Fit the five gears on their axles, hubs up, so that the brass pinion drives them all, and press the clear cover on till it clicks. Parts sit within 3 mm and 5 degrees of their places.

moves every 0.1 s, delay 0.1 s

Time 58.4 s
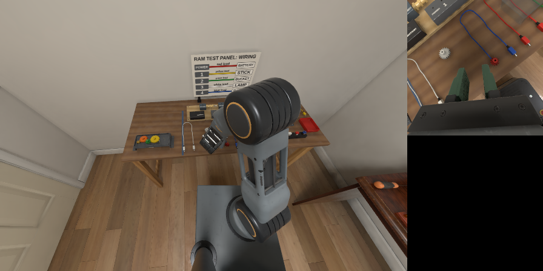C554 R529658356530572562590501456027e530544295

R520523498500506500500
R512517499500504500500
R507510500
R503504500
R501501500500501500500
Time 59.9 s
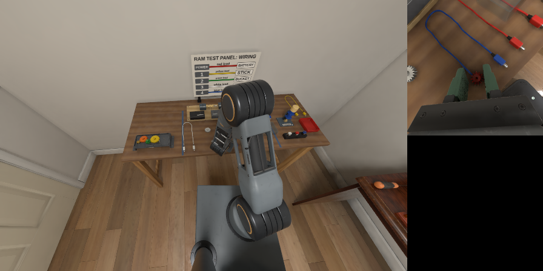C554 R543675360537572559585500447030e530556313

hold
hold
hold
hold
R500500500500500500470
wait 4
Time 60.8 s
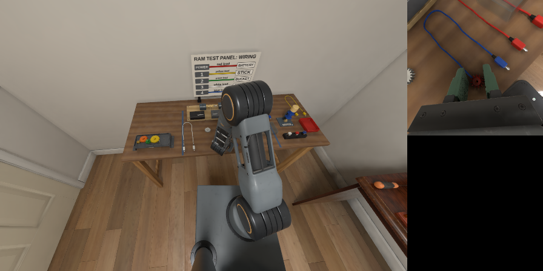C554 R543676361537572559585500447030e531557314

hold
hold
hold
R500499500
R500493500
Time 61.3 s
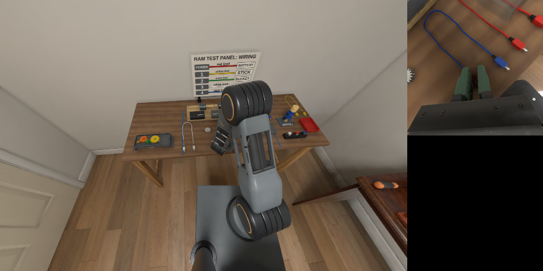C554 R543676361537572559585500447013e531557314

R500483499
R500468499
R496457500500499500500
R482457499500497500500
R466464497500494500500
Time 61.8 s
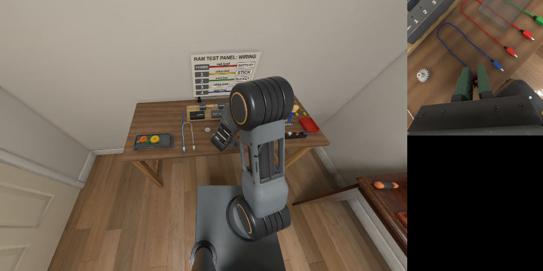C554 R542662361536572559585500448013e534548304

R452479496500491499500
R445492496500490500500
R441499497500490500500
R441500496500490500500
R441500495500490500500
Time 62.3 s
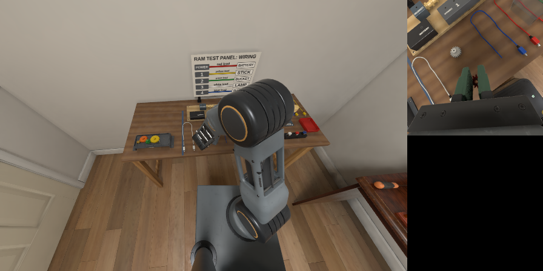C554 R515654359527572564592500462013e527544292

R441501495500490501500
R440501496500491501500
R441500496500492500500
R441500495500493500500
R441500495500494501500
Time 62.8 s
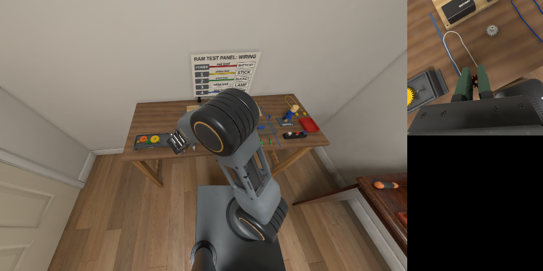C554 R485654356517572568597499477013e515548290

R441501495499494501500
R442501495499494500500
R445504495500495500500
R448507496
R456509497500498501500
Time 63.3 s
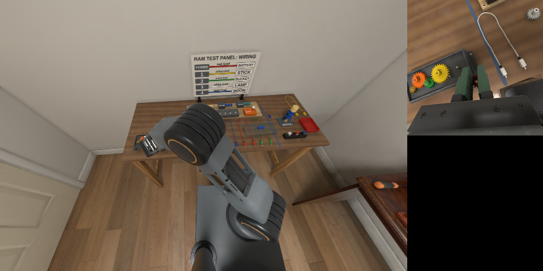C554 R455655353510572569599499486013e502556289

R465509497500498501500
R477507498500498500500
R485505499
R493503500
R498501500
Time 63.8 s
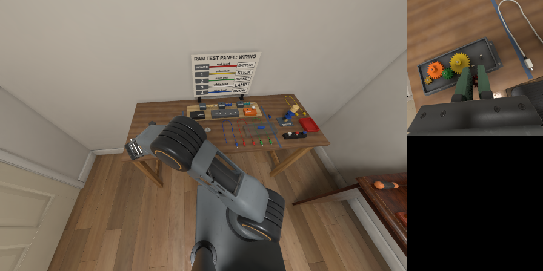C554 R441659351509572569599499488013e492565289

hold
hold
R500500505500501500500
R501500511500502500500
R501501516500504500500
R501501517500505500500
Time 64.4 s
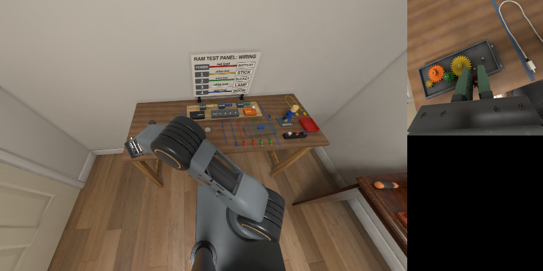C554 R441660354510572569599500486013e492566290

R500502515500504500500
R500503512500503501500
R500503506
R500503502
R500502500
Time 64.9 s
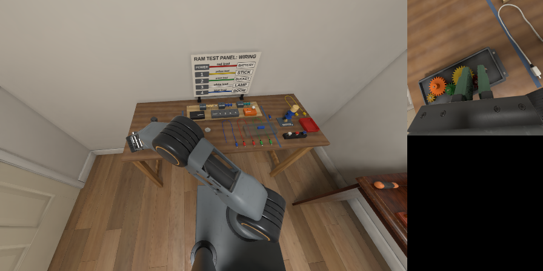C554 R441661360513572568598500480013e491570294

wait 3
R500500500
R500501500
R500502500
R500503500
R501503500
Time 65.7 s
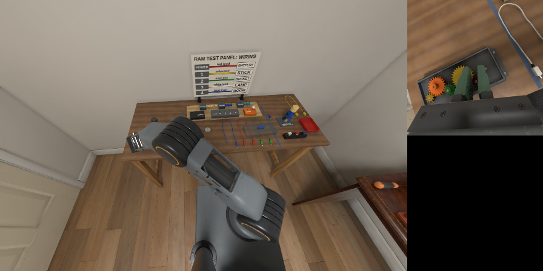C554 R440662360513572568598500480013e490570294

R501504500
R500505500
R500506500
R500506500
R500506500
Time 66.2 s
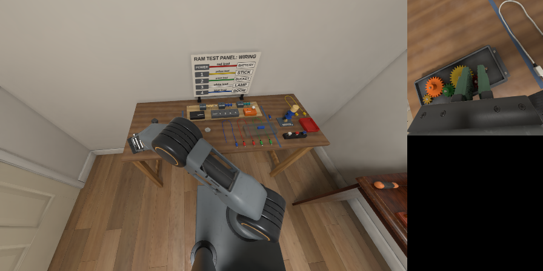C554 R441664360513572568598500480013e490572295

R500505500
R500505500
R500505500
R500505500
R500504500
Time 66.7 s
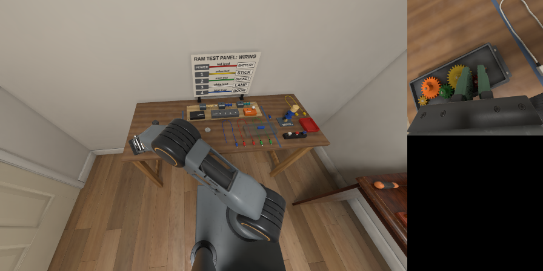C554 R441667360513572568598500480013e489573295

hold
R500501500
hold
hold
R500501500500500500514
R500501500500500500508
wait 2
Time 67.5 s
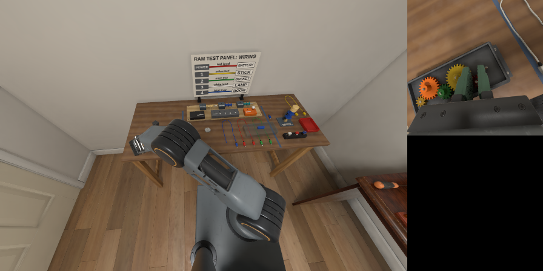C554 R440668360513572568598500480015e488574295

hold
hold
R500496500
R501489500
R504479501
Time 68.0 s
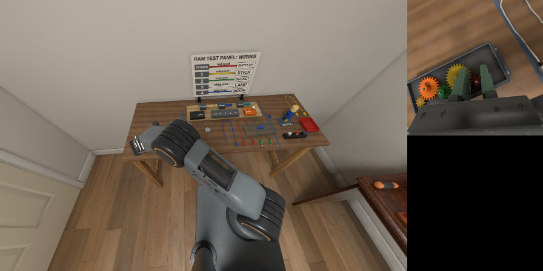C554 R441668360513572568598500480021e488574295

R509469503
R520468507
R536478511501501499500
R548490515501502499500
R553497517501503500500
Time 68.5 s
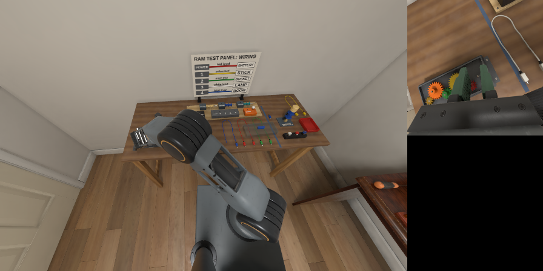C554 R449655363514572568598500480021e496563294

R553499517500503500500
R553500516500503499500
R553500516501503499500
R553500516501504500500
R553501516501504500500
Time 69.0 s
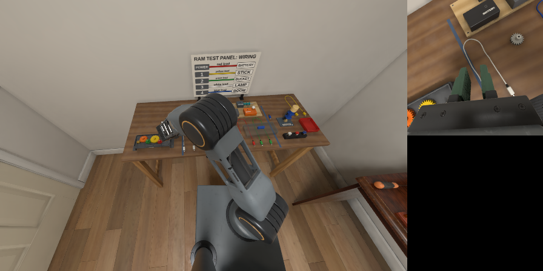C554 R476654372517571568597500475021e509555298

R552504516501504500500
R549510515501504499500
R544518514500504499500
R535525511500503500500
R525526508500502500500
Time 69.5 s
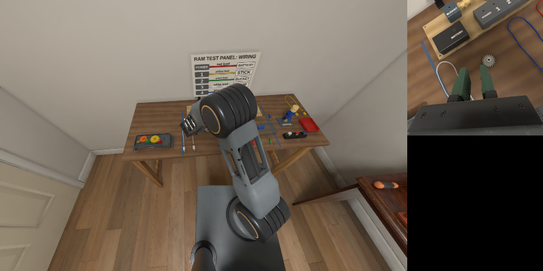C554 R502658380522570568595500469021e519554305

R516522504
R510515503501501500500
R506509502
hold
hold
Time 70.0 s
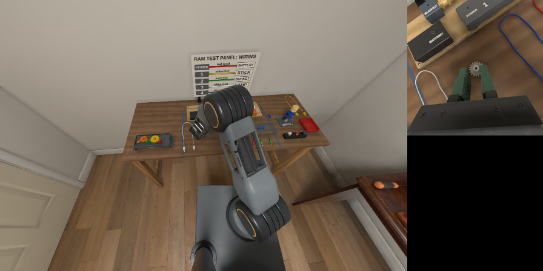C554 R511668383524570567594500467021e520559312

hold
hold
R501504503500500500508
R502508507
R503512510
R503513512
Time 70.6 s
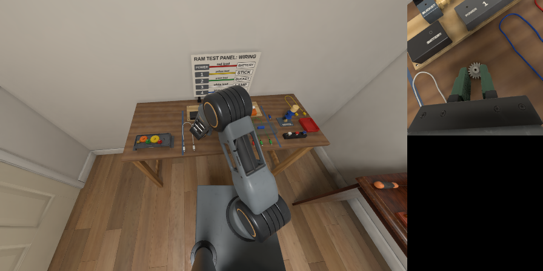C554 R511670384524570567594500466021e520561313

R503512511
R503510509
R502507506500500500500
R501505504
hold
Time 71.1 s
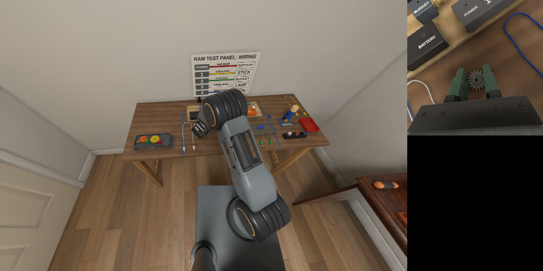C554 R513676389524570567594500466029e519566318

hold
hold
R500500500500500500471
hold
hold
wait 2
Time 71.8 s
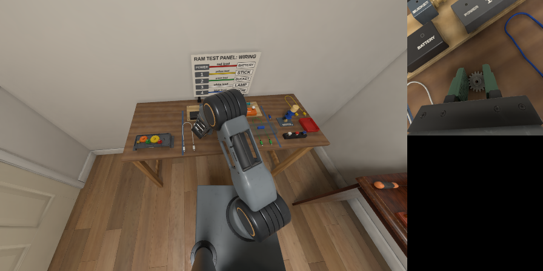C554 R513676390524570567594500466026e519567318

hold
hold
hold
R501496500
R501489500
R500477499
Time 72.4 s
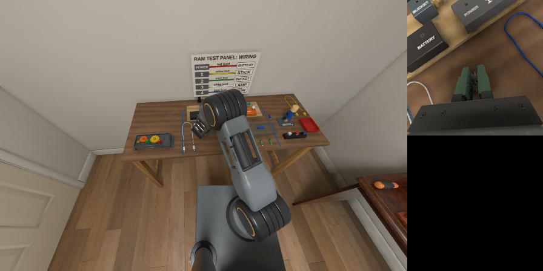C554 R513676390524570567594500466013e520567318

R499463499
R491456497
R477458494
R462470490
R452485488500501500500
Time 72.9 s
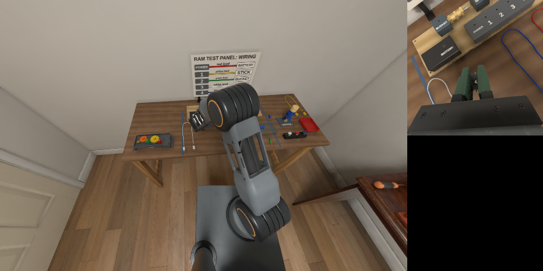C554 R508658388524570567594500466013e522556309

R447496486500502500500
R445500485
R445500485499501500500
R446500486500501500500
R446501486500502500500
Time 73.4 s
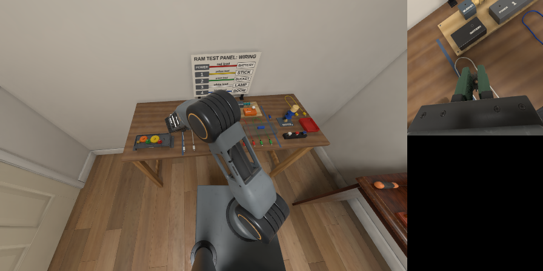C554 R482654381526570567593500464013e509559303

R446501485500502500500
R447502485500502500500
R450505486500502501500
R455508488500502501500
R464510490500502500500
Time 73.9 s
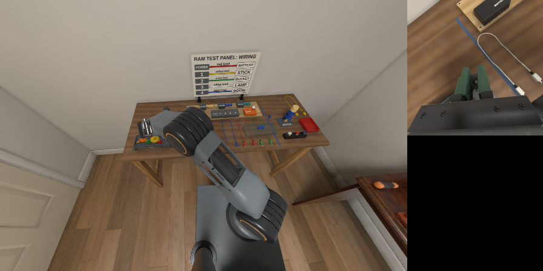C554 R454655373528570566592500460013e495569300

R474509493
R482506495500501500500
R490503497
hold
hold
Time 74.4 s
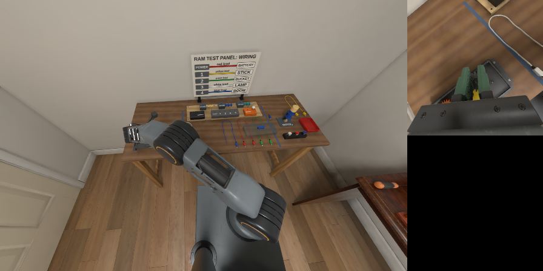C554 R441659369530570565591499458013e487579299

hold
hold
R503500498500499500500
R507500495500498500500
R511500492500497500500
R513501491500496500500
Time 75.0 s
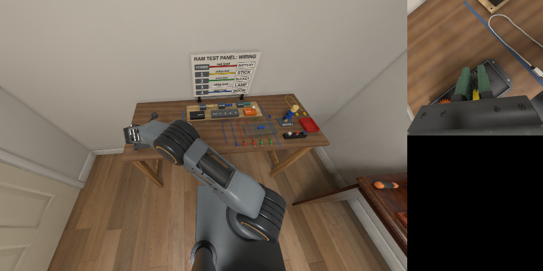C554 R442659368529570565591500460013e488577298

R512502492
R509503493500498500500
R505504496
R501503499
R500502501
